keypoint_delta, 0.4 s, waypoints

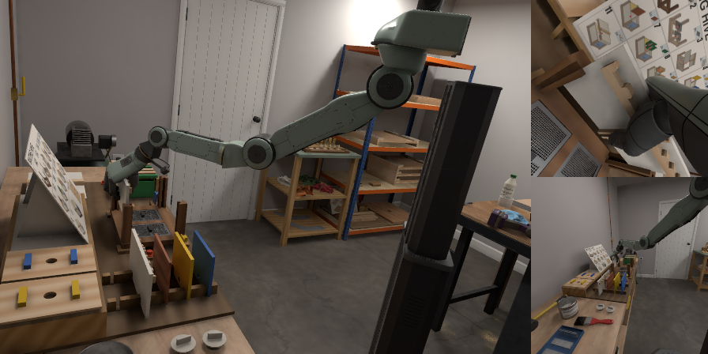R -429 522 1248, -16 90 40, -85 9 -53, 9, tips 18 38 149, 26 66 150, 6 65 148, -16 64 144. Base. Camera 679, 4 29 96, 99 -15 0

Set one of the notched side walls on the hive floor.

R500538500493501495508499505t503534487i501481492m500495498r500499500 B500500500
